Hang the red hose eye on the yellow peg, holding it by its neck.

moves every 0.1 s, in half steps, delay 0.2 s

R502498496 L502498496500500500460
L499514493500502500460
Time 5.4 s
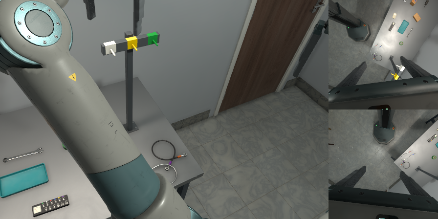C547 R605601373500600500410500543128e648550301 L474594409500600500410500543128e455554331

L494538489499508497460
L490572482500514496460
L489602477498520495465
L490624473499524493500e423566491
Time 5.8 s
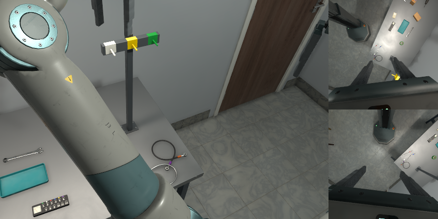C547 R606601373500600500410500543128e648550301 L473597409501600500411501545062e454555330

L493634472499526493500
L497636472499526493500
L499636473501526494500
L502636477500524496500
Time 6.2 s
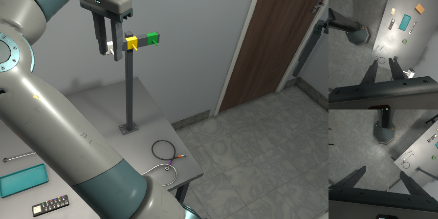C547 R605600373500600500410500543128e648550301 L471615406504600499417504555042e441565328

L504638478500524496500e444588507
L506638478499524497500e453584511
L509638480499524497500e460582515
L510638483499524497500e468578521
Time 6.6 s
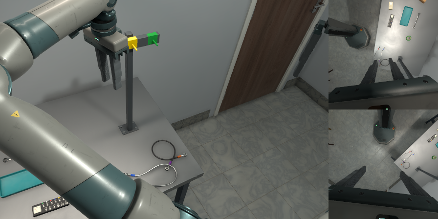C547 R605601373500600500410500543128e648550301 L471641402507600498427506568042e429580328

L514638484498524499500
L516638485498522499500
L519638487497522501500
L521638488497522501500
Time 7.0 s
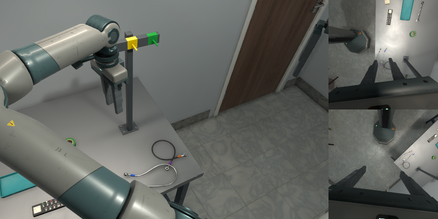C547 R605600373500600500410500543128e648550301 L473665400507600496437508577042e423593330

L522638486497522501500
L524638487499522502500
L526638488499522502500
L527638488501522503500
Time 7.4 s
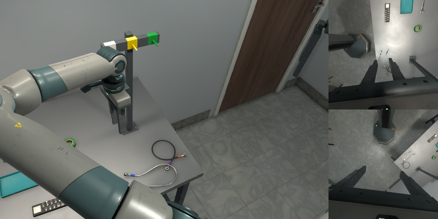C547 R605601373500600500410500543128e648550301 L476688398506600493447509584042e421605335

L528638487501520503500
L528636487502520505500
L528636487502520505500
L531636486503518508500
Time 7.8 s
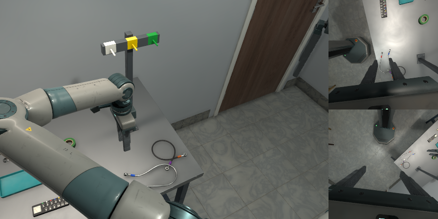C547 R605600373500600500410500543128e648550301 L480709397504600492456509590042e421620342

L534634485502518510500
L536634484503518512500
L540632485504518515500
L543632487503518517500
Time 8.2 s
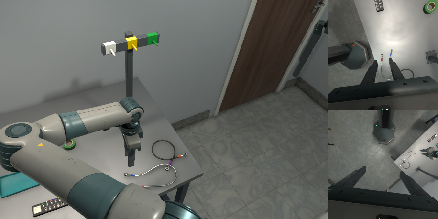C547 R605600373500600500410500543128e648550301 L485735395499600492467507594042e422645346

L545630488502516519500
L543622489502516519500
L540608490502514519500
L535584492503512517500
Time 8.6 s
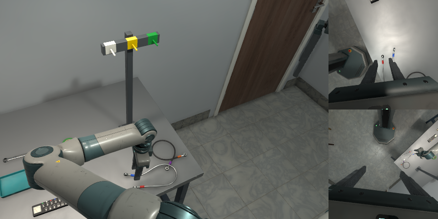C547 R605600373500600500410500543128e648550301 L492757393489599494476504597042e431671348

L528562493503508512500
L519538493503506508500
hold
hold
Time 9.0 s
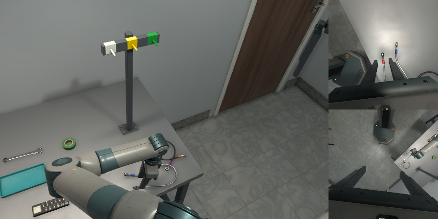C547 R605601373500600500410500543128e648550301 L497771392480598495482501598042e441687349

hold
hold
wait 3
L502496496
L503496495
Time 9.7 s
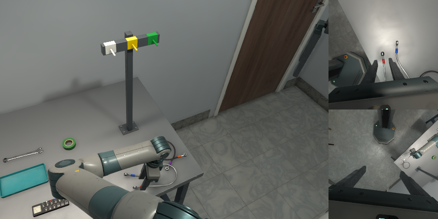C547 R605601373500600500410500543128e648550301 L498773392479598496484500599042e442690349

hold
L502496496
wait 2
L503514499502502501486
L504530500501504503500
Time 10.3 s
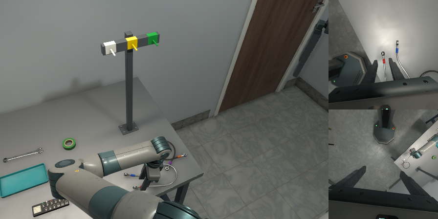C547 R605601373500600500410500543128e648550301 L498773391479598496484500599042e442690349

L506540501
L504538500500504500500
L503530499
L501520498
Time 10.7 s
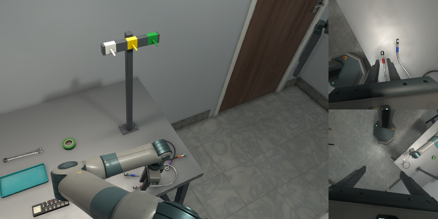C547 R605600373500600500410500543128e648550301 L499777392478597497485500599028e444692349

L501510498
hold
hold
L501498498502500501472
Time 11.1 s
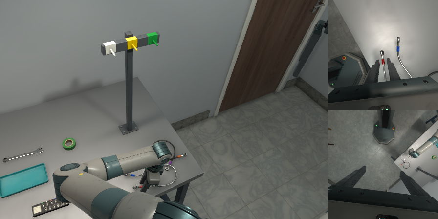C547 R605601373500600500410500543128e648550301 L499781392478598497486500599028e445694349

hold
hold
hold
hold
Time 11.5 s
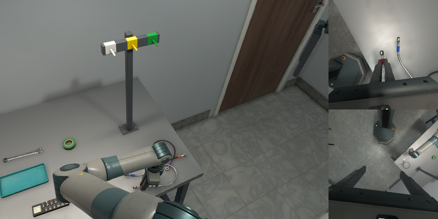C547 R605601373500600500410500543128e648550301 L499781392478597497486499599009e445694348

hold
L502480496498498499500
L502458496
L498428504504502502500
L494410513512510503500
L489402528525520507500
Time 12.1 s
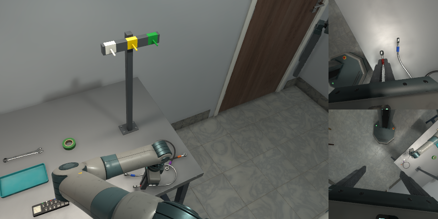C547 R605601373500600500410500543128e648550301 L499778392478598497486500599009e444693349

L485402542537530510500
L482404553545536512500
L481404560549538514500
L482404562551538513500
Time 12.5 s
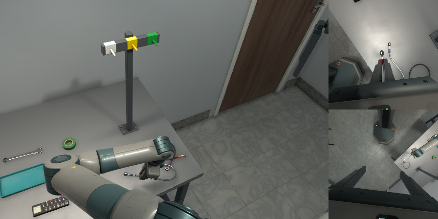C547 R605601373500600500410500543128e648550301 L497762397475596514498485599009e440685350

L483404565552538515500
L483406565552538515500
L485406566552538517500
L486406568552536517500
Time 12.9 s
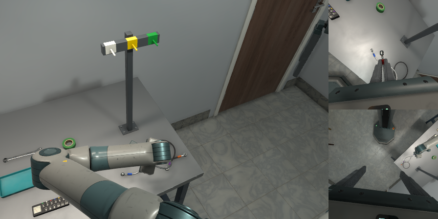C547 R605600373500600500410500543128e648550301 L494747408474585546521458588009e433675349

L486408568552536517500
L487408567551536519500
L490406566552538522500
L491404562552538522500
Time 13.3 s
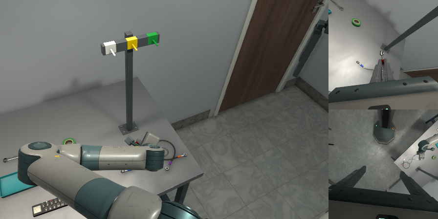C547 R605601373500600500410500543128e648550301 L491732420479565573542438566009e428665347

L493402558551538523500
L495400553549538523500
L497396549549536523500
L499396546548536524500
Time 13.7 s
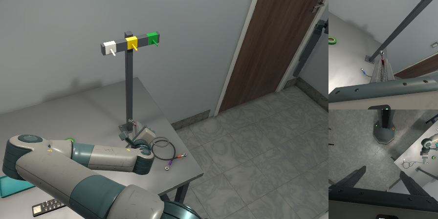C547 R605601373500600500410500543128e648550301 L489717431491539592562430536009e423655345

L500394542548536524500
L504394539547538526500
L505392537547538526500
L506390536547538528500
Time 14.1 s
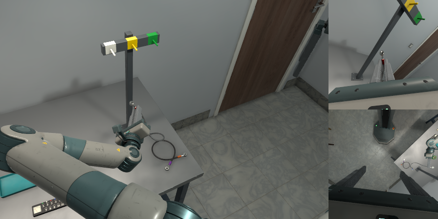C547 R605601373500600500410500543128e648550301 L489700439507512599576435503009e421644344

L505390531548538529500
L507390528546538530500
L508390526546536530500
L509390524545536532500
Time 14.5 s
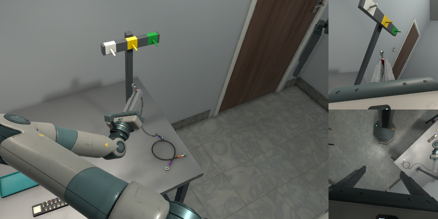C547 R605601373500600500410500543128e648550301 L489684445526492596582448474009e420633343

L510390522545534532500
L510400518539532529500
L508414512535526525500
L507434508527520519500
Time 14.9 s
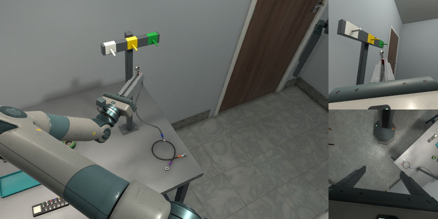C547 R605601373500600500410500543128e648550301 L491665450550473582579477444009e420626342

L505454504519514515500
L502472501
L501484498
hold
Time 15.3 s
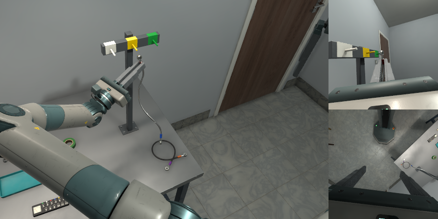C547 R605601373500600500410500543128e649550301 L492655452563469571574495433009e420624342

hold
hold
hold
hold
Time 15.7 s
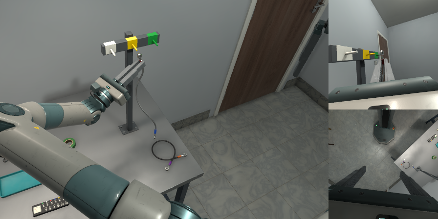C547 R605600373500600500410500543128e649550301 L492654452563469571573496432009e420623342

hold
hold
hold
hold
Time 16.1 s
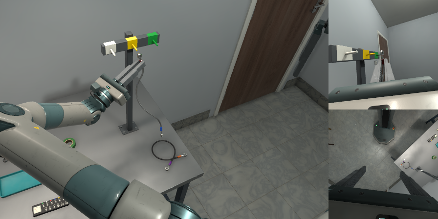C547 R605600373500600500410500543128e649550301 L492654452563468571573496432009e420623342

hold
hold
hold
hold
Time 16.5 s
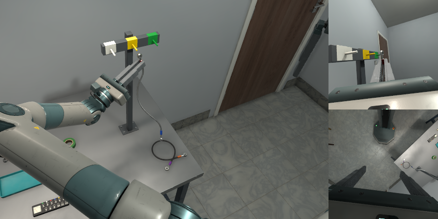C547 R605601373500600500410500543128e649550301 L492654452563468571573496432009e420623342

hold
hold
hold
hold
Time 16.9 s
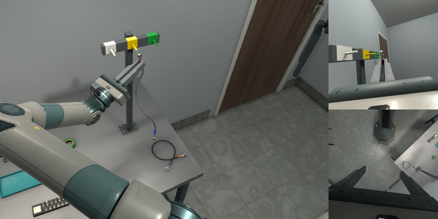C547 R605601373500600500410500543128e649550301 L492654452563468571573496432009e420623342

hold
hold
hold
hold
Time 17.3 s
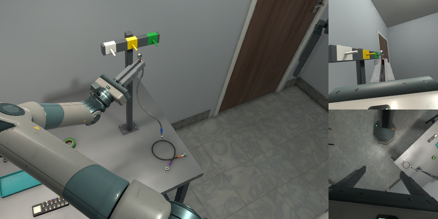C547 R605601373500600500410500543128e649550301 L492654452563468571573496432009e420623342

hold
hold
hold
hold
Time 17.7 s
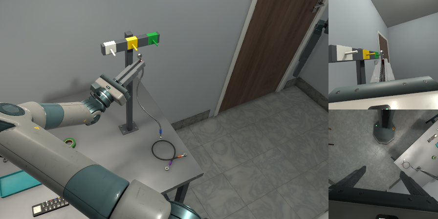C547 R605601373500600500410500543128e649550301 L492654452563468571573496432009e420623342

hold
hold
hold
hold
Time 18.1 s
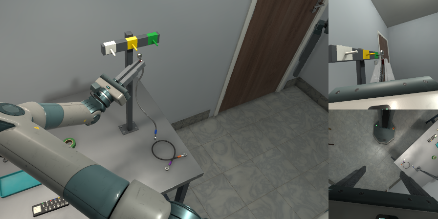C547 R605601373500600500410500543128e649550301 L492654452563468571573496432009e420623342

hold
hold
hold
hold
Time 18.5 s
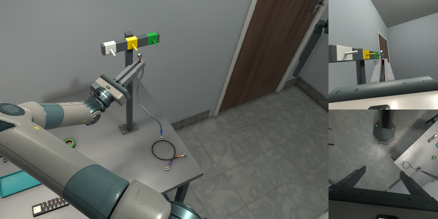C547 R605601373500600500410500543128e649550301 L492654452563468571573496432009e420623342

hold
hold
hold
hold
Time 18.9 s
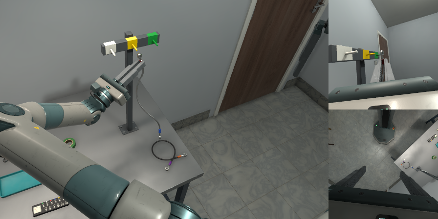C547 R605601373500600500410500543128e649550301 L492654452563468571573496432009e420623342

hold
hold
hold
hold
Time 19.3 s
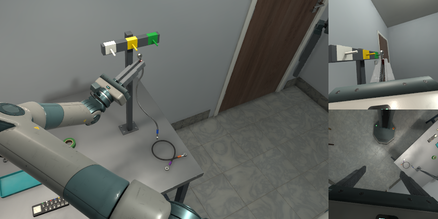C547 R605601373500600500410500543128e649550301 L492654452563468571573496432009e420623342

hold
hold
hold
hold
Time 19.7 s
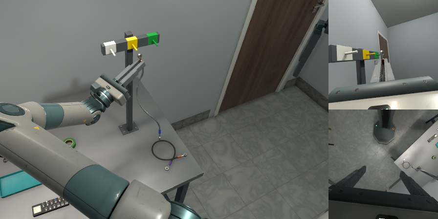C547 R605601373500600500410500543128e649550301 L492654452563468571573496432009e420623342

hold
hold
hold
hold
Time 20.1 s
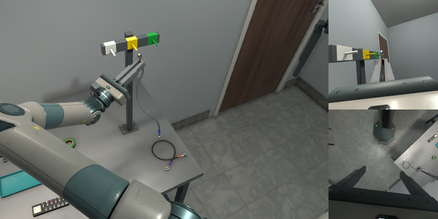C547 R605601373500600500410500543128e649550301 L492654452563468571573496432009e420623342

hold
L503496503495500496500
L501494512492500494500
L498494519490498493500
L494494522
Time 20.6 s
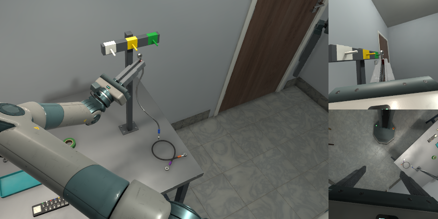C547 R605600373500600500410500543128e649550301 L492654453563469571573495432009e420623342

L492494518
L491496516
L491496516
L491496516
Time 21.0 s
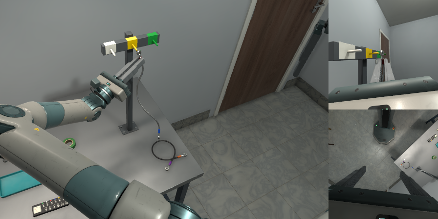C547 R605601373500600500410500543128e649550301 L491653456562470573574490433009e420625343

L490496517
L488496516
L487496518
L488496516
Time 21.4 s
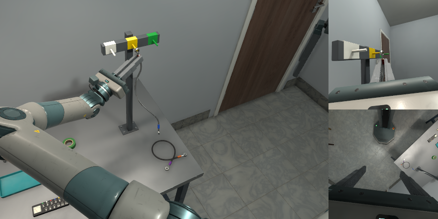C547 R605601373500600500410500543128e649550301 L489653460562470573574490433009e420628343

L491500514
L495500506
hold
L501498498
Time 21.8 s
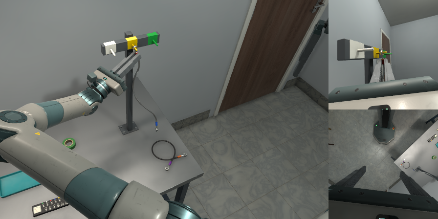C547 R605601373500600500410500543128e649550301 L487653463562470573574490433009e421631344

hold
hold
hold
hold
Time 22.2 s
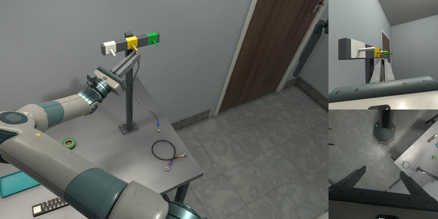C547 R605600373500600500410500543128e649550301 L487654464562470573574490433009e421632344

hold
hold
hold
hold
